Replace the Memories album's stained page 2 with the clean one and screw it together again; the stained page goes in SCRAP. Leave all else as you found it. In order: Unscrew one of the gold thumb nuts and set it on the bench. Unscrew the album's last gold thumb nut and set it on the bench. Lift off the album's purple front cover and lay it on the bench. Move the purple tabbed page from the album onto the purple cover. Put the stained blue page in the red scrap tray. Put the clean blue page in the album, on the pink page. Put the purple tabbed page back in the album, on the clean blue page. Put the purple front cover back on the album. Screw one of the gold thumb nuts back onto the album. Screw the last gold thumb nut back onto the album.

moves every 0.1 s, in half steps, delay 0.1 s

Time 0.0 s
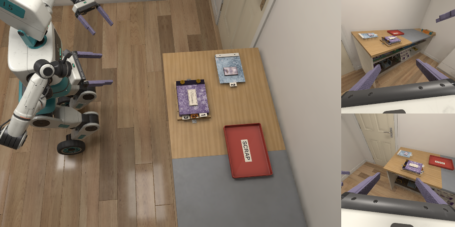C565 R429760426571558540540513409128e346759345 L409798516564543436445468423128e325809608

hold
R500496500 L500496500
R500484500e500484500 L500484500e500484500
R500470500e500468500 L500470500e498468501
R500458500e500458500 L500456500e502460499
R500450500e499452503 L500448500e509458500
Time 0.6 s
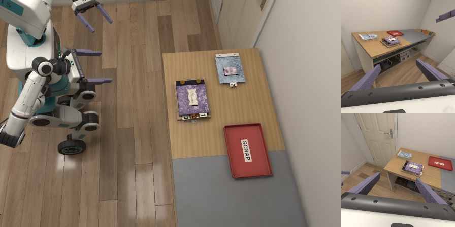C565 R429753426571558540540513409128e346753345 L409791516564543436445468423128e325803608

R500450500e499452503 L500450500e507456501
R500458500e500458500 L500460500e500458500
R500460500e500460500 L500460500e500460500
R500460500e500462500 L500462500e500460500
R500460500e500462500 L500462500e500462500
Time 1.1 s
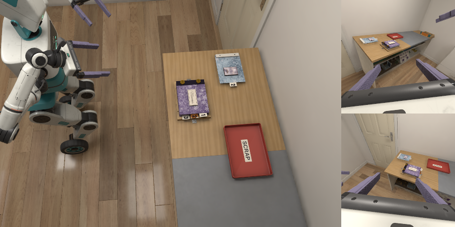C565 R429741426571558540540513409128e346741345 L409779516564543436445467423128e326791608

R500464500e500462500 L500462500e498462501
R500464500e499462498 L500462500e498462501
R500466500e503466496 L500468500e494460501
R500478500e504474495 L500478500e489466501
R500492500 Le493484499
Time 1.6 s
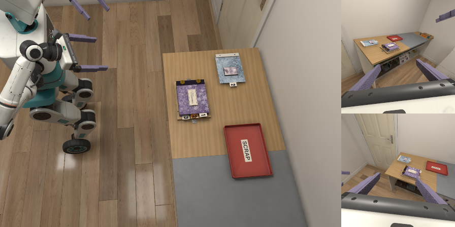C565 R429732426571558540540513410128e346731345 L409770516564543436445468423128e325781608

hold
hold
hold
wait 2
B501500495
B502500486
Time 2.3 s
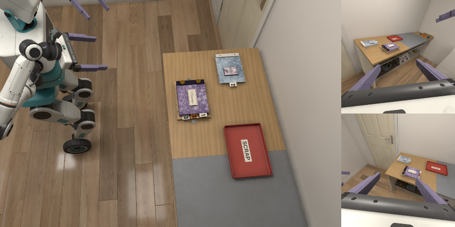C565 R429732426571558540540513409128e346731344 L409770516564543436445468423128e325780608

B503500477
L502500499 B504500469
R499500498 B506500461
B507500453
L501500497 B508499446
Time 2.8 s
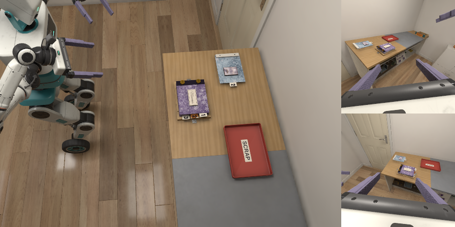C565 R426732414575558532530513405128e332731342 L416770506556543429436467430128e346781607

B509499439
B509499434
B510500430
B510500426
R499500498 B511499423
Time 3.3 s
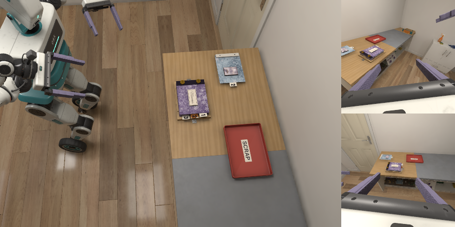C565 R413732389581558512505513401128e303731344 L427770481537543417421467448128e386781595

B511499421
B511499420
L500498500 B511499421
B511499423
B511499425
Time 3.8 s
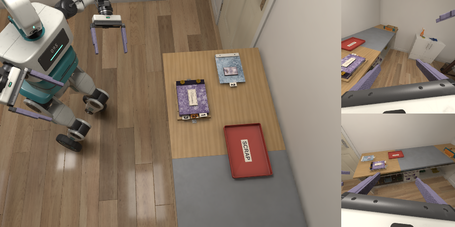C565 R390732365580558487475513404128e272731355 L431770448510543410409467475128e427781569

B511500428
B510500432
L501500502 B509499437
B508499443
R500500500 B507500450
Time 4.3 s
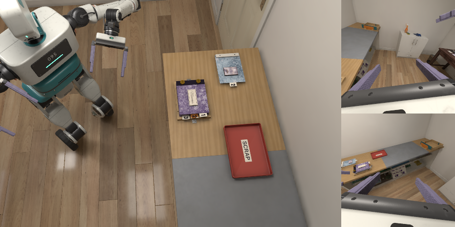C565 R365732350574558466451513414128e249731371 L427770420486543411405467499128e454781539

B506500458
L501500502 B505500465
R502500499 B504500473
B502500482
R503500501 L502500504 B501500492
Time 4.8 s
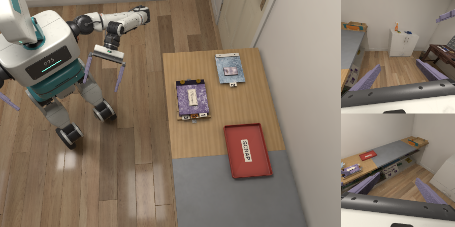C565 R351732345569558456439513422128e240731381 L422770406474543414406468513128e464781522

B502500498
B508500500
B516500500
B524500500
B531500500
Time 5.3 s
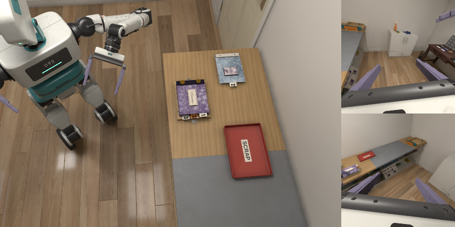C565 R353732342568558456438513422128e244731377 L424770402473543414406468513128e468780518

B538500500
B544500500
B550500500
B556500500
B560500500
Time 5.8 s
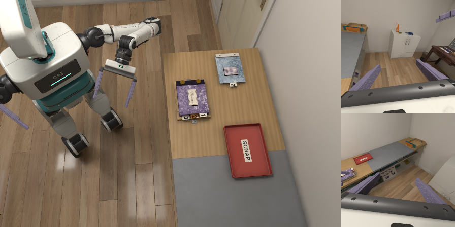C565 R368732323568558456438513422128e260731357 L439770383473543414406468513128e484780498

B563500500
B566500500
B568500500
B569500500
B569500500
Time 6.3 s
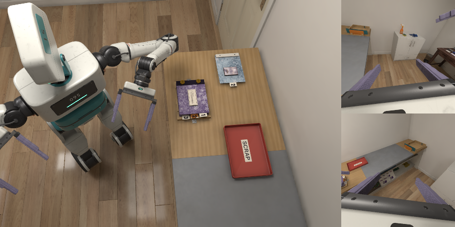C565 R392732295568558456438513422128e284731328 L463770355473543414406468513128e508780469

B568500500
B567500500
B565500500
B562500500
B557500500
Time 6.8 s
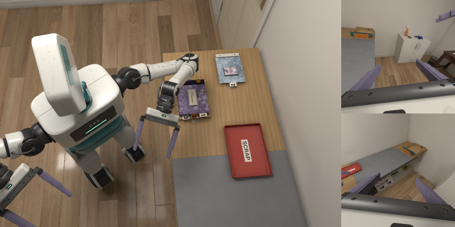C565 R415732265568558456438513422128e307731299 L486770325473543414406467513128e531780440

B552500500
B547500500
B541500500
B534500500
B527500500
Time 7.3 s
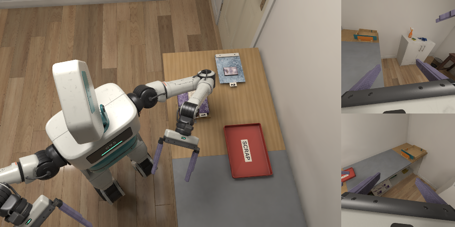C565 R432732245568558456438513422128e323731280 L503770305473543414406467513128e547780421

B520500500
B512500500
B505500500
B501500504
B500500511
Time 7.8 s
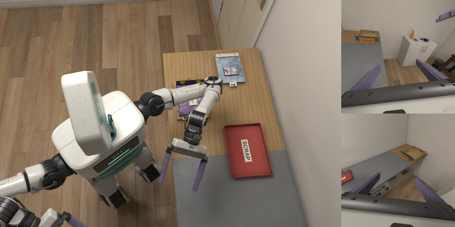C565 R437732239568558456438513422128e327731275 L508770299473543414406467513128e550780417

B500500519
B500500527
B500500535
R503500501 B500500542
B500500549
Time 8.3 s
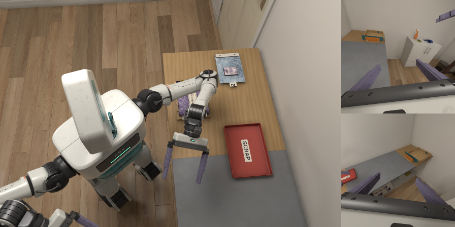C565 R449732241572558463447513417128e337731264 L513770307482543411405468504128e542780431

B500500555
L501500502 B500500560
B500500565
B500500570
B500500574
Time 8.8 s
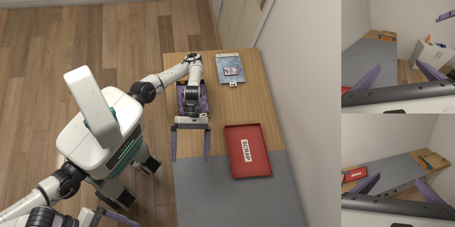C565 R475732249579558480467513407128e362730245 L523770329503543410407468482128e521780457

B500500576
R501498502 B500500578
B500500580
R500500500 B500500581
B500500581
